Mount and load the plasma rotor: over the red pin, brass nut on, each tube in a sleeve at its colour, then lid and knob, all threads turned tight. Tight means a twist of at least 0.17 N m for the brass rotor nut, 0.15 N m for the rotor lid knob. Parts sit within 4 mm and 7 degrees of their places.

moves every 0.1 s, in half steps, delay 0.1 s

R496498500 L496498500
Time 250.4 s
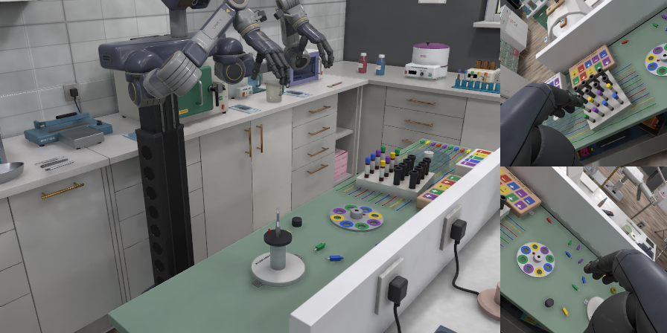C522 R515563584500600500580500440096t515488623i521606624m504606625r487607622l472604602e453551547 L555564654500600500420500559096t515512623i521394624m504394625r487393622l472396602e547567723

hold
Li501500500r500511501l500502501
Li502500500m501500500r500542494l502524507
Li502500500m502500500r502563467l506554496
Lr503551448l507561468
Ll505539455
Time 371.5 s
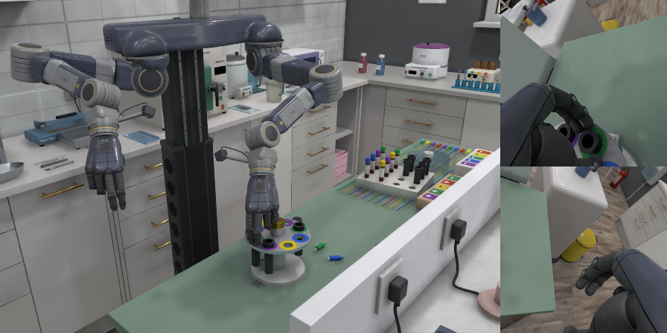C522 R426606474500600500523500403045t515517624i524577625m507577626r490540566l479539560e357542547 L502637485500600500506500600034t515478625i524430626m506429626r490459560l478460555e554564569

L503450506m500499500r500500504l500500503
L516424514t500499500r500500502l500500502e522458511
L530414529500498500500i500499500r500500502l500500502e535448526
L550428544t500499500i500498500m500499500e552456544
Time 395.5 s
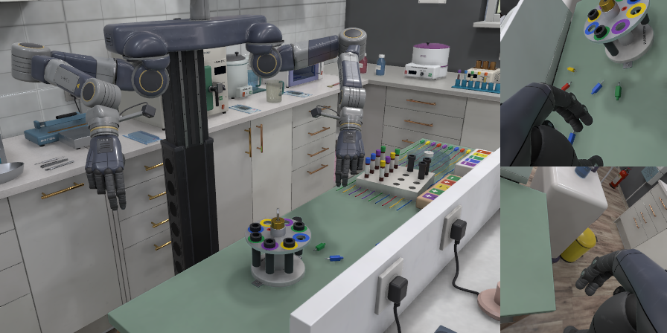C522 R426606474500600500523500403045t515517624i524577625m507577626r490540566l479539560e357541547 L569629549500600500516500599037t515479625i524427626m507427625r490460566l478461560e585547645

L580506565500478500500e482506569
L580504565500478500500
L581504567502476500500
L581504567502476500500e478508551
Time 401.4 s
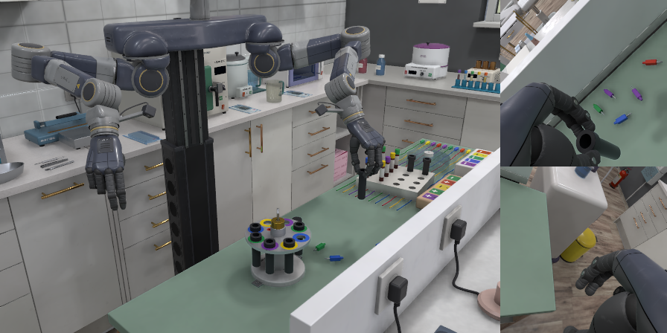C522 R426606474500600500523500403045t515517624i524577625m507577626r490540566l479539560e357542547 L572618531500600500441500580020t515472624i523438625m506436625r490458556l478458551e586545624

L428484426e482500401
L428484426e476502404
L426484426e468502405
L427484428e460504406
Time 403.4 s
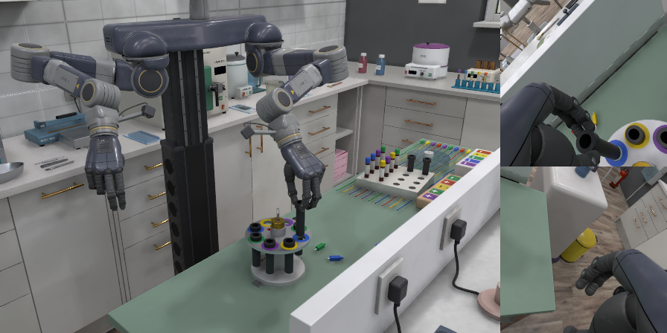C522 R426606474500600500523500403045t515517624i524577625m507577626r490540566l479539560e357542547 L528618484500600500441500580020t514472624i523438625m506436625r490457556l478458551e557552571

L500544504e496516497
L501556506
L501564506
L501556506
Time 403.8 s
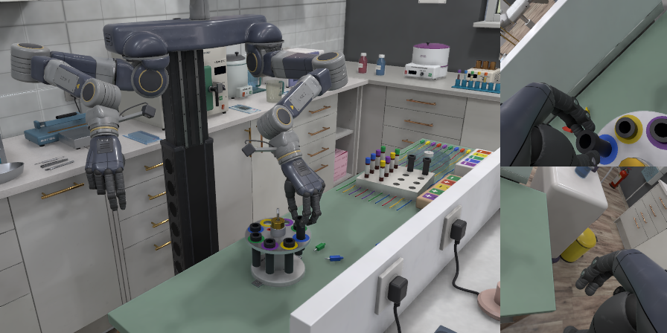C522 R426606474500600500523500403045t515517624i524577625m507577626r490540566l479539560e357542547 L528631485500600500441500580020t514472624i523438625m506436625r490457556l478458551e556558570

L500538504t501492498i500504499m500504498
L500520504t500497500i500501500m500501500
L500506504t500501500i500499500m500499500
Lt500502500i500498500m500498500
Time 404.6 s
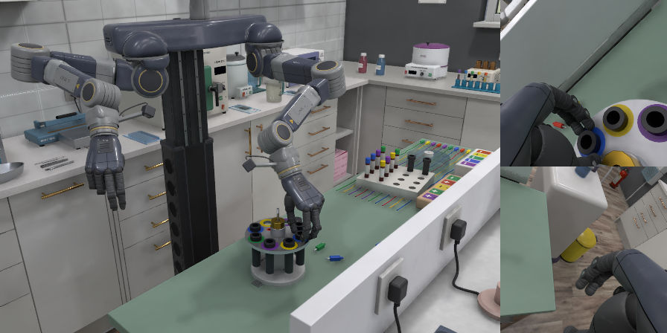C522 R426606474500600500523500403045t515517624i524577625m507577626r490540566l479539560e357542547 L528637485500600500441500580030t514477624i524432625m507431626r490458557l478459551e556562569

Lr500502507l501502506
L502498504l501501503
Li500499500r500500503l500500502
Lr500500502l500500502
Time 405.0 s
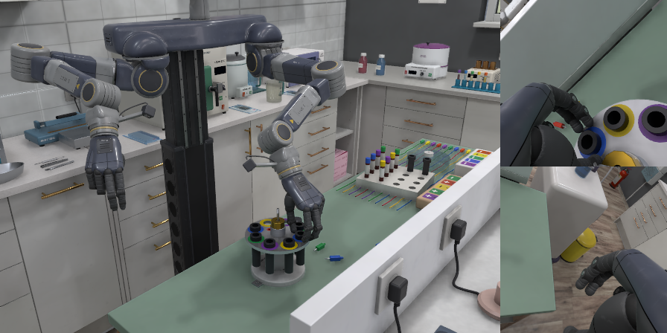C522 R426606474500600500523500403045t515517624i524577625m507577626r490540566l479539560e357542547 L529636485500600500441500580034t515477624i524429625m507429626r490459564l478460557e556562570

Lr500500502l501501502
Ll501501503
Lr500500502
Le502510504
Le503536506
L500500504e503560512
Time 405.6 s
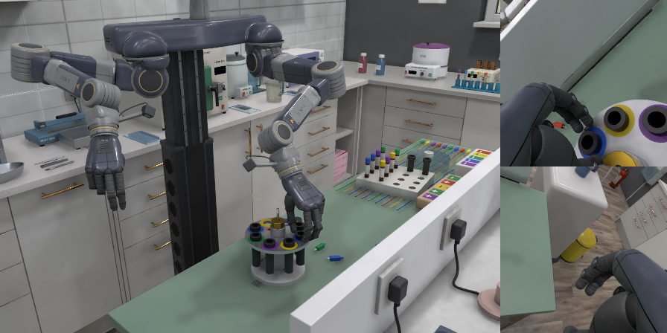C522 R426606474500600500523500403045t515517624i524577625m507577626r490540566l479539560e357542547 L529636485500600500441500580034t515477624i524429625m507428626r490459566l479461560e556565570

Le499564512
Le496564515
Le490562513
Le483562512
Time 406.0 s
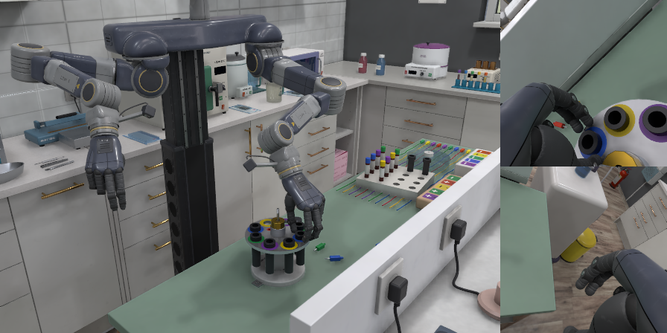C522 R426606474500600500523500403045t515517624i524577625m507577626r490540566l479539560e357542547 L529636485500600500441500580034t515477624i524429625m507428626r490459566l479461560e556579574

Le479560513
Le475556511
Le471554510
Le467550510
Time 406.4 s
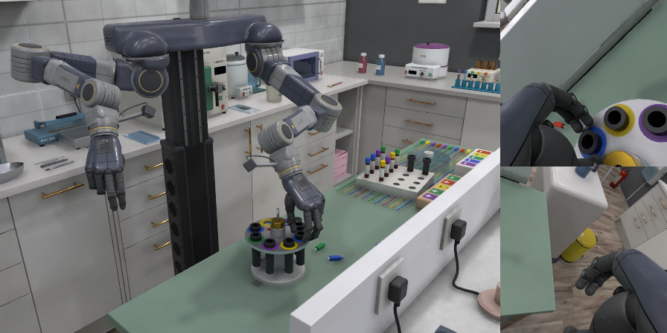C522 R426606474500600500523500403045t515517624i524577625m507577626r490540566l479539560e357542547 L529636485500600500441500580034t515477624i524429625m507428626r490459566l479461560e551592577

Le463546509
Le461544509
Le461538507
hold
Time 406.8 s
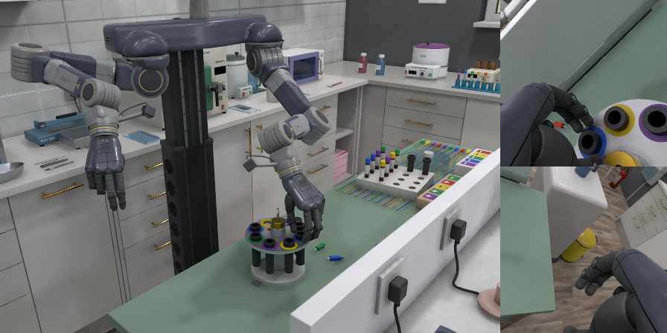C522 R426606474500600500523500403045t515517624i524577625m507577626r490540566l479539560e357542547 L529637485500600500441500580034t515477624i524429625m507428626r490459566l479461560e542602579

hold
L502492504
L507468509
L517448520498498500500t500502500i500498500m500499500
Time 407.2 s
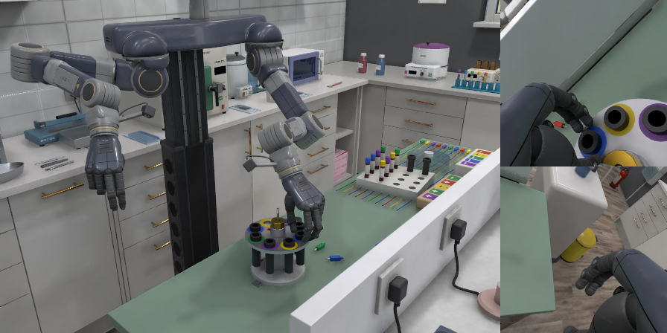C522 R426606474500600500523500403045t515517624i524577625m507577626r490540566l479539560e357542547 L529635486500600500441500580034t515477624i524429625m507428626r490459566l479461560e543602579

L538458548500492500500
L558484576500486500500
L567498586500486500500
L569502588500486500500
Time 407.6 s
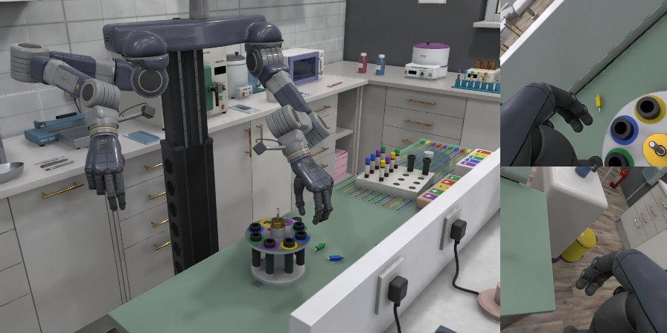C522 R426606474500600500523500403045t515517624i524577625m507577626r490540566l479539560e357542547 L539628497500600499435501576037t515479624i524427625m507428626r490459566l479461560e549607589

L569504586500484500500
L567504586502484500500
L567504586502486500500
L567504586502486500500e506528568
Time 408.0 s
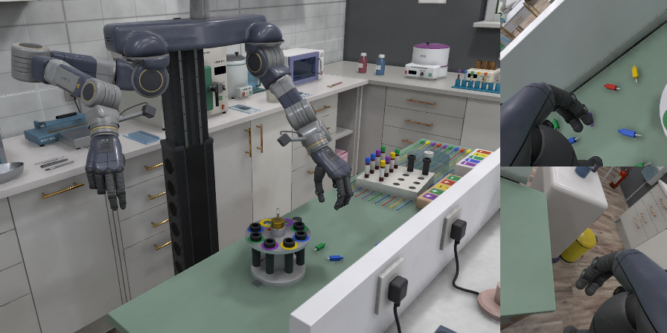C522 R426606474500600500523500403045t515517624i524577625m507577626r490540566l479539560e357542547 L554629516500600499427500568037t515479624i524427625m507428626r490459566l479461560e551616605

L567504586502486500500e502524566
L567504586500486500500e492524563
L567504586500484500500e485522560
L569502586502484500500
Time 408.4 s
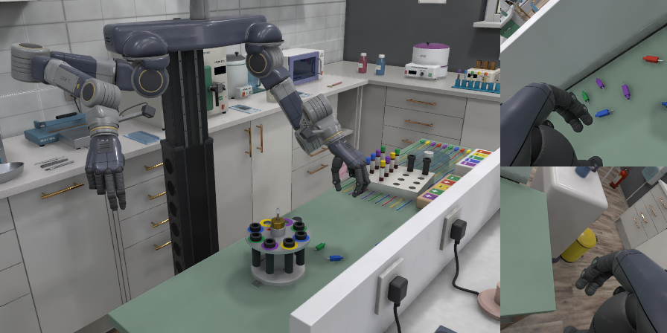C522 R426606474500600500523500403045t515517624i524577625m507577626r490540566l479539560e357542547 L569630535500600499419500559037t515479624i524427625m507428626r490459566l479461560e549621620

L569502584502486500500
L567504584500486500500
L567504586500484500500
L567502586500484500500
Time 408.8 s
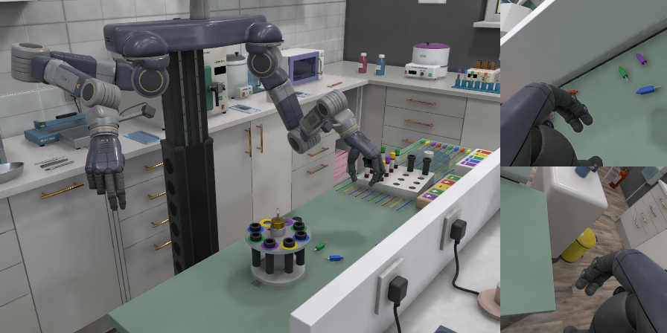C522 R426606474500600500523500403045t515517624i524577625m507577626r490540566l479539560e357542547 L584631554500600499413500549037t515479624i524427625m507428626r490459566l479461560e543625630

L567502586500486498500e486506534
L567504586502486498500e490504531
L567504586502486500500e491502523
L567504584500486500500e496498521
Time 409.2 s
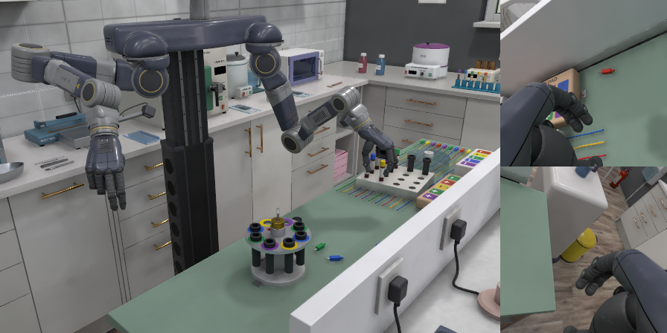C522 R426606474500600500523500403045t515517624i524577625m507577626r490540566l479539560e357542547 L600632573500600500408500539037t515479624i524427625m507428626r490459566l479461560e540627636

L569504584500484500500
L569502586500484500500
L567502586500486500500
L567502586500486498500
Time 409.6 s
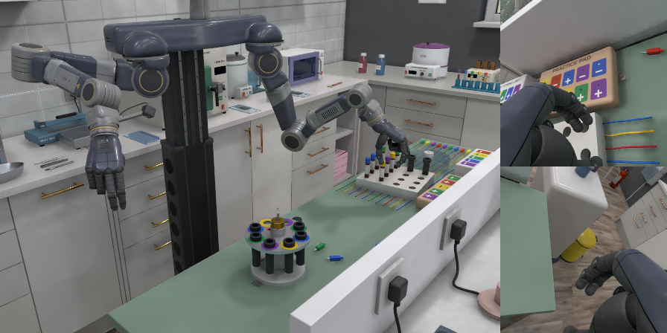C522 R426606474500600500523500403045t515517624i524577625m507577626r490540566l479539560e357542547 L615633591500600499404500528037t515479624i524427625m507428626r490459566l479461560e541626641

L567504584500484498500
L567504584500484500500e523484523
L565502585500486500500e527480527
L565502585500486500500
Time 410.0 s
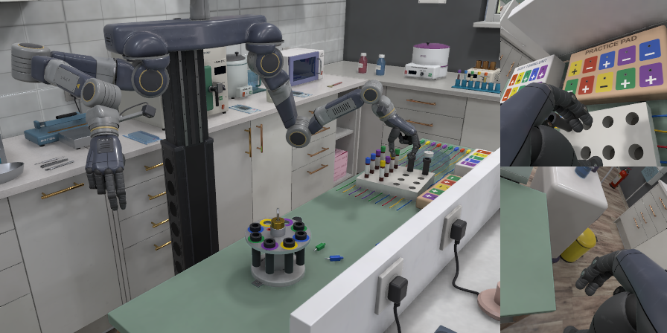C522 R426606474500600500523500403045t515517624i524577625m507577626r490540566l479539560e357542547 L630634610500600499401500517037t515479624i524427625m507428626r490459566l479461560e546622646

L560502577500486498500
L550504566502488498500
L533514542502492500500
L517522522500496500500
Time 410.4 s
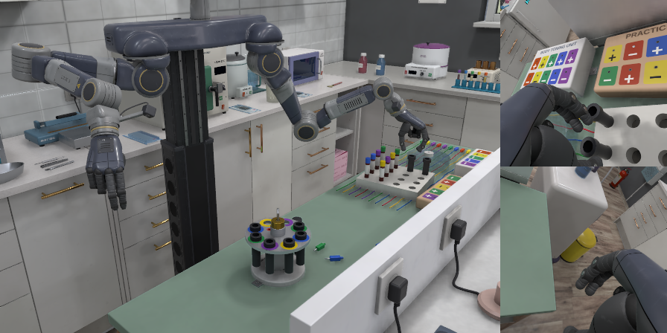C522 R426606474500600500523500403045t515517624i524577625m507577626r490540566l479539560e357542547 L643635626500600500400500508037t515479624i524427625m507428626r490459566l479461560e551619648

L503516510500498498500
hold
L498500500
hold
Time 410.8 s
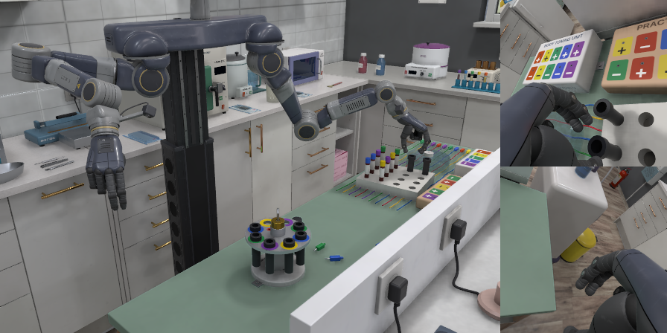C522 R426606474500600500523500403045t515517624i524577625m507577626r490540566l479539560e357542547 L644638628500600500400500507037t515479624i524427625m507428626r490459566l479461560e550619648

L498502500
L498514502
L498526502t500495500i500505500m500505500
L498528502t500494500m500506500
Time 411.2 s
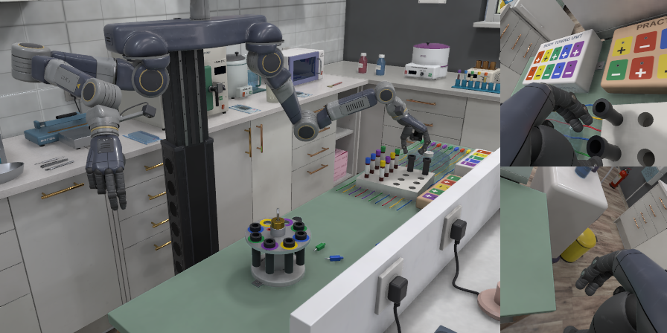C522 R426606474500600500523500403045t515517624i524577625m507577626r490540566l479539560e357542547 L644640628500600500400500507037t515479624i524427625m507428626r490459566l479461560e549620648

L498520502i500505500m500506500
L498510502t500495500i500506500m500506500
Lt500496500i500505500m500506500
Lt500501500i500506500m500503500
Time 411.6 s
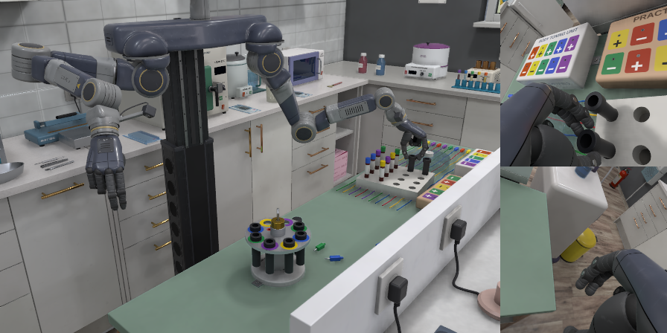C522 R426606474500600500523500403045t515517624i524577625m507577626r490540566l479539560e357542547 L644644628500600500400500507023t515473625i524434626m507435626r490459566l479461560e548621647

Lt500501500i500506500m500500499
Lt501494498i499502499m500503498r500500499
Lt501487497i499502499m499505498r500500497l500499498
L498502500t501490498i499500499m500504499l501500497
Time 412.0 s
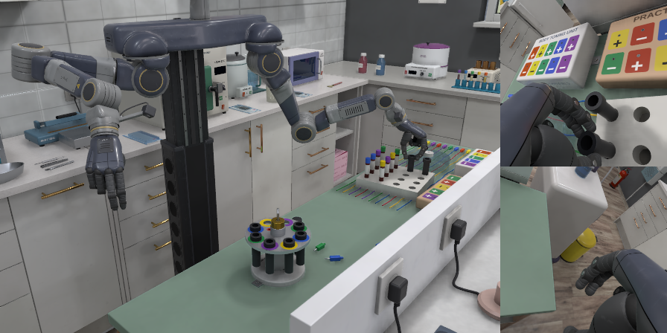C522 R426606474500600500523500403045t515517624i524577625m507577626r490540566l479539560e357542547 L644644628500600500400500507022t515474624i524437626m507437625r490459566l479461560e548621647

L496502500t501491498i499503499r500500497
Lm500505498r500500497l501500497
Lt501490498i499505499
Lt501489497m499506498r500500497l500500498
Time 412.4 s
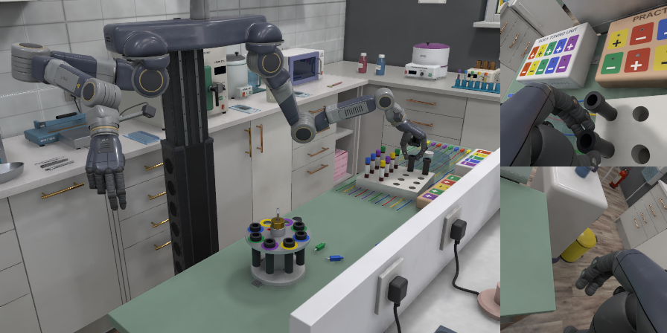C522 R426606474500600500523500403045t515517624i524577625m507577626r490540566l479539560e357542547 L644644627500600500400500507021t515472624i523436626m507437625r490460562l480461556e547621647

Lr500500497l500500498
L500484502t500488497i500506498m500506498l500500498
L500454502r500499497l500499498
L488438485500502500500t500492499i500504499m500505499e519488508
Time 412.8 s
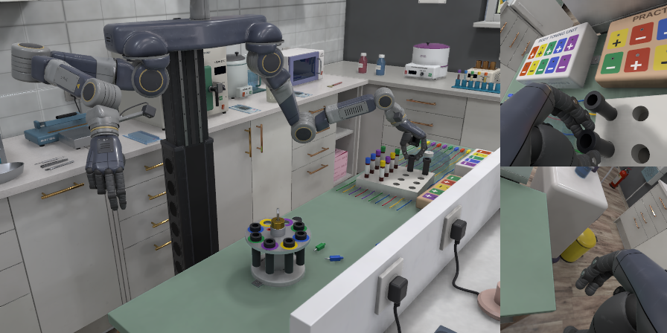C522 R426606474500600500523500403045t515517624i524577625m507577626r490540566l479539560e357542547 L644642627500600500400500507020t515472624i524437625m506437625r491460559l479461553e549620648

L465446458500504500500r499499498l500499499e506496501
L448464436500506500500t501491498r499499499l500499499
L440478423500506500500i499504499m500505498
L435486417500506500500t501489497m500506497r500499499l500499499
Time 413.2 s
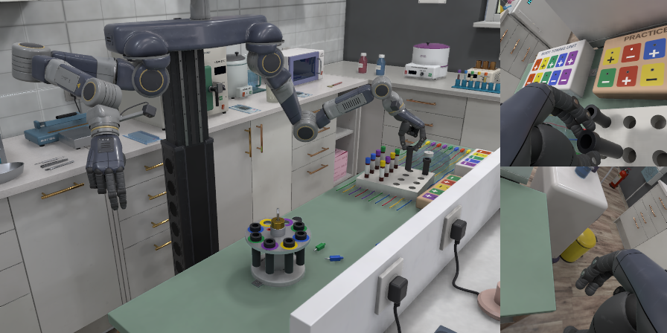C522 R426606474500600500523500403045t515517624i524577625m507577626r490540566l479539560e357542547 L636632617500600500400500510021t515472625i524436626m506437626r490458557l479459552e548621646

L436488419500508500500t501488497i499505498r500499499
L436488419500508502500i499506498
L436488419500508502500e498504482
L436488419498508500500m500506498e500502482
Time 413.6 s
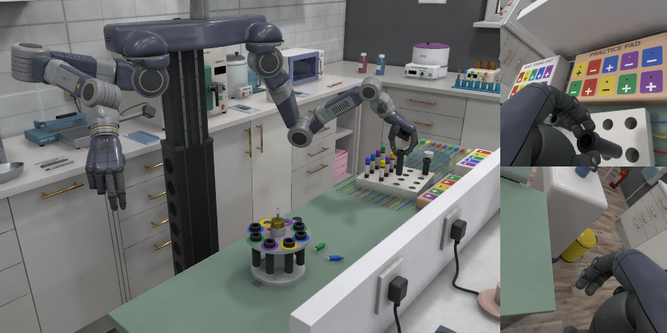C522 R426606474500600500523500403045t515517624i524577625m507577626r490540566l479539560e357542547 L621629598500600500401500515020t515472624i524437625m506437625r490457556l478459551e545624640

L434488421498506500500t500488497e501502478
L432488422500506502500
L432488424500508502500
L430486426500508500500
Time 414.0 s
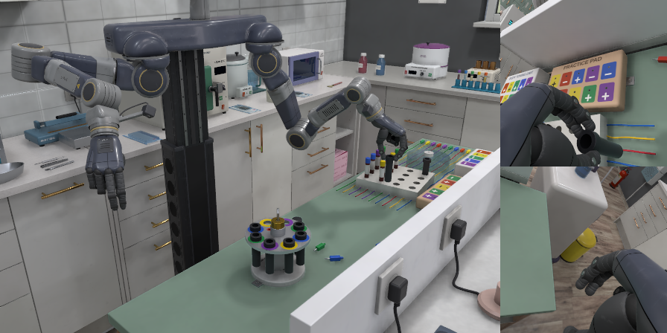C522 R426606474500600500523500403045t515517624i524577625m507577626r490540566l479539560e357542547 L606626580500600500402500520020t515472624i524437625m506437625r490457556l478459551e546624635

L429486428500508500500
L427488428498508500500e518492468
L425488431498508500500e520488463
L423488433500508502500e517486456
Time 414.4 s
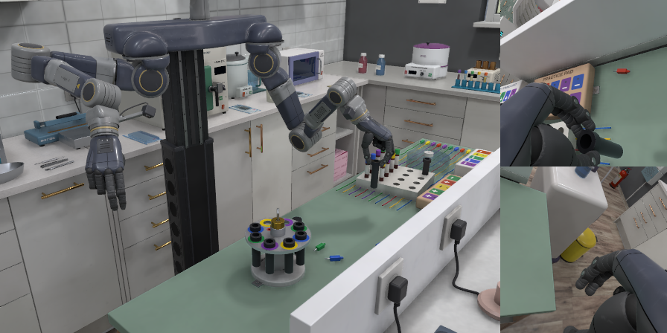C522 R426606474500600500523500403045t515517624i524577625m507577626r490540566l479539560e357542547 L590624563501600500403501526020t514472624i524437625m506437625r490457556l478459551e549623627

L423488433500506502500e514484448
L421488435500506500500e511484444
L420488437500508500500e509484442
L427488447498508500500e505484445
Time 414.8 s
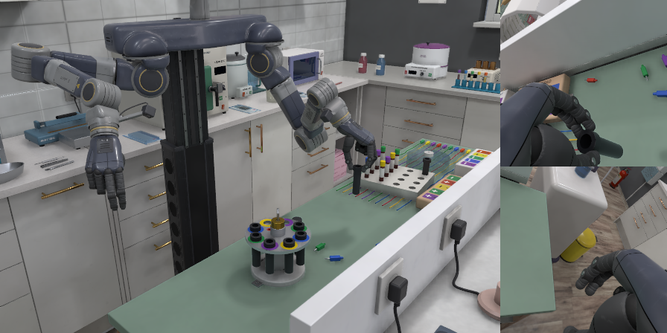C522 R426606474500600500523500403045t515517624i524577625m507577626r490540566l479539560e357542547 L572621548501600500405500531020t514472624i524437625m506437625r490457556l478459551e552619615

L443490461
L456490469498504500500e468504456
L460492473500504502500t501490498i499504499e428520452
L452494470500504502500t501492498i499503499m500505498e411522450
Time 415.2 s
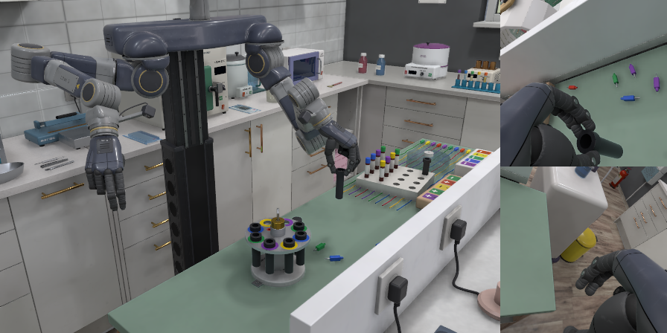C522 R426606474500600500523500403045t515517624i524577625m507577626r490540566l479539560e357542547 L560619538500600499406501535020t514472624i524437625m506437625r490457556l478459551e544620604

L437494459500506500500e413512448
L426492453500506498500t501491498i499504499e421500447
L419490448500506500500e429490448
L415488444500508500500e439484449
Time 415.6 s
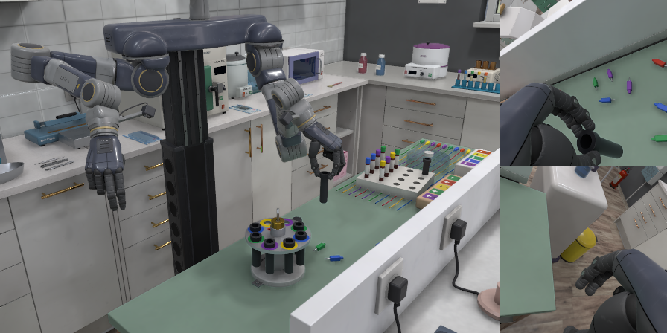C522 R426606474500600500523500403045t515517624i524577625m507577626r490540566l479539560e357542547 L545617528500600500408500538021t515473624i524436625m507437625r490457556l478459551e526620593

L415486444498508500500e444478453
L415486444498508500500t500490498m500506498e450474456
L415486444498508500500
L417488446498508500500t501488497i499505499
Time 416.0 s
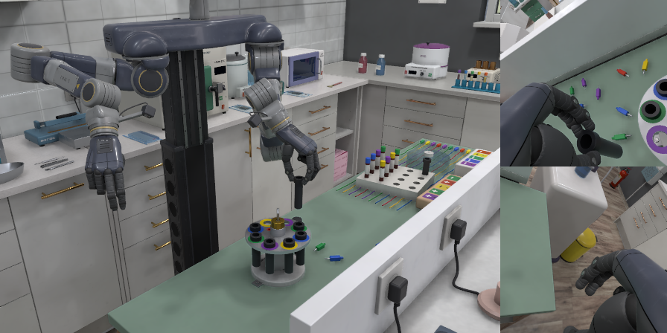C522 R426606474500600500523500403045t515517624i524577625m507577626r490540566l479539560e357542547 L526615515500600500410500544021t515473625i524437625m507437625r490457556l478459551e515614582

L425488451500506500500m499507497
L439494461500504500500
L463510476498504500500
L483518492
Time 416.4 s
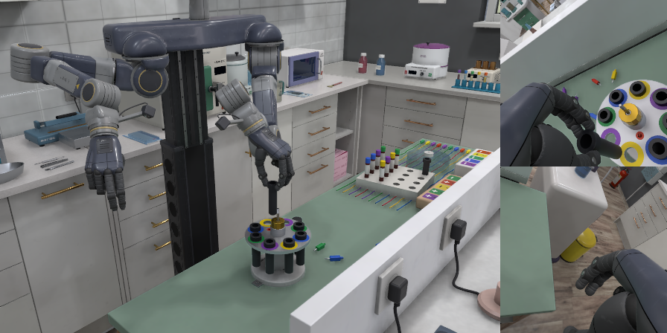C522 R426606474500600500523500403045t515517624i524577625m507577626r490540566l479539560e357542547 L510614504501600500412500547020t515472624i524436626m506437625r490457556l478459551e509609577

L496512500t500489497
Lt500492498i500504499m500505498
hold
hold
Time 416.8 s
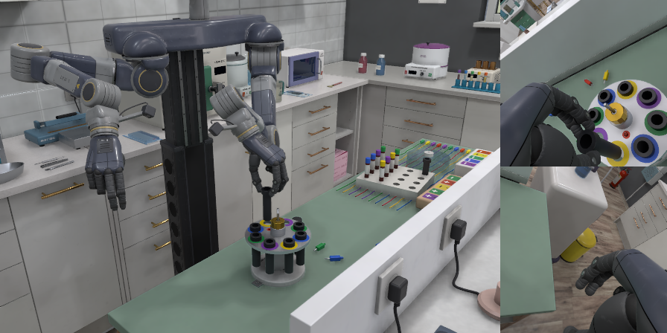C522 R426606474500600500523500403045t515517624i524577625m507577626r490540566l479539560e357542547 L509616504500600500412500548021t515473624i524437626m506437625r490457556l478459551e509609577

Lt500491498
hold
hold
L501498506
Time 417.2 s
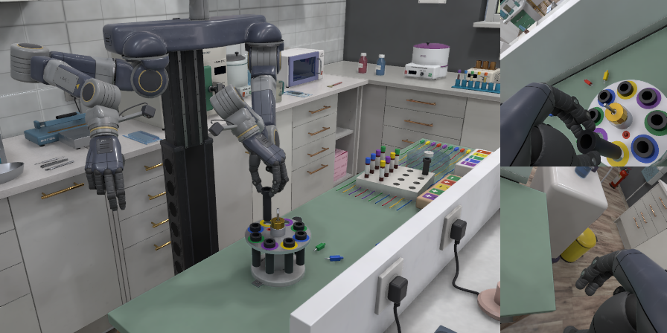C522 R426606474500600500523500403045t515517624i524577625m507577626r490540566l479539560e357542547 L509616503500600500412500548021t515473624i524437626m506437625r490457556l478459551e509609577

hold
hold
L502510504
L502524504
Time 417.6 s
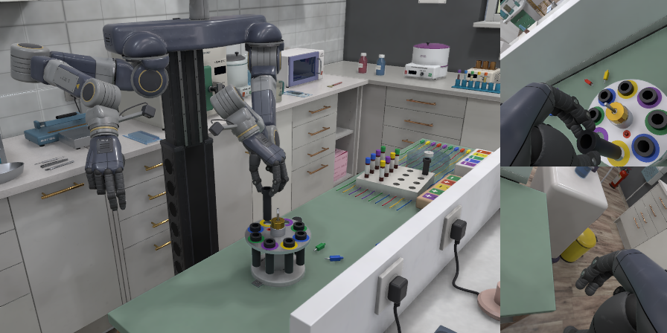C522 R426606474500600500523500403045t515517624i524577625m507577626r490540566l479539560e357542547 L510617504500600500412501548021t515473624i524437626m506437625r490457556l478459551e509610578

L502536504
L500544502
L498556502
L498562502
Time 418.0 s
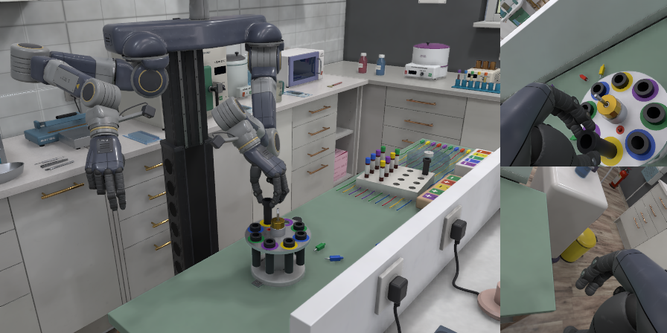C522 R426606474500600500523500403045t515517624i524577625m507577626r490540566l479539560e357542547 L510627504500600500412500548021t515473624i524437626m506437625r490457556l478459551e509614582

L500554502
L500538502t500493498i499503499m500504498
L500520502t500498500i500501500m500501500
L500508504t500501500i500499500m500499500
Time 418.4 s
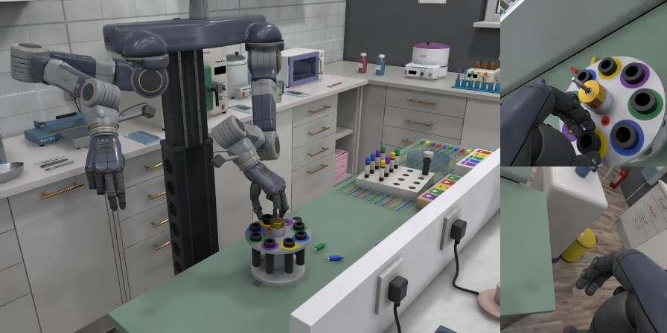C522 R426606474500600500523500403045t515517624i524577625m507577626r490540566l479539560e357542547 L510637504500600500412500548021t515473624i524437626m506437625r490457556l478459551e510617585

Lt500502500i500498500m500498500
Lt500503500i500496500m500497500
Lt500505500i500495500m500496500
Lt500506500i500494500m500494500r500500503l500500503
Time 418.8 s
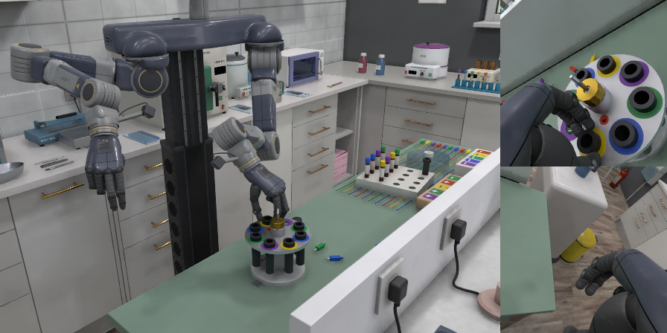C522 R426606474500600500523500403045t515517624i524577625m507577626r490540566l479539560e357542547 L509637504500600500412500548026t515475624i524433626m506434625r490457556l478459551e510617585

Li500496500r500501504l500501503
L503492506r500502507l501502506
L516474514r500501504l500501503
L537464526500500500500i500499500m500498500r500499503l500500503
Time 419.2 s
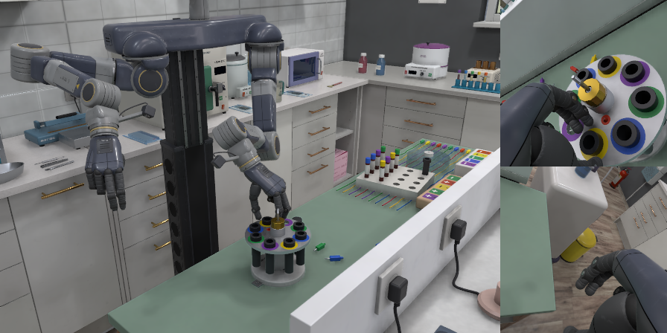C522 R426606474500600500523500403045t515517624i524577625m507577626r490540566l479539560e357542547 L511634505500600500412500548036t515480624i524429626m506429625r490459562l478460556e510617586

L564478545t500499500r500500502l500500502
L584494558r500500502
L590500563
L590502563r500500502l501500501
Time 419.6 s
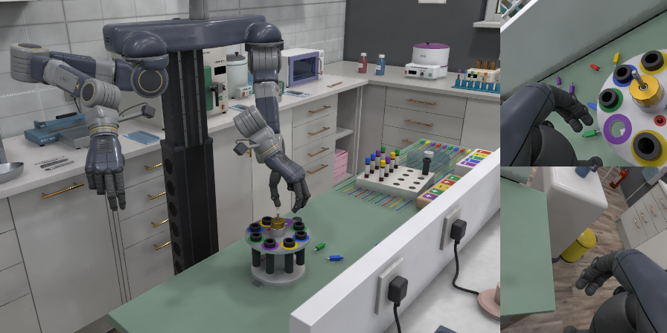C522 R426606474500600500523500403045t515517624i524577625m507577626r490540566l479539560e357542547 L528632516500600499412500548037t515479624i524428626m506427625r490459564l478460558e516623594

L590502563r500501501
L590500563r500501501
L588500562l500501501
L588502562
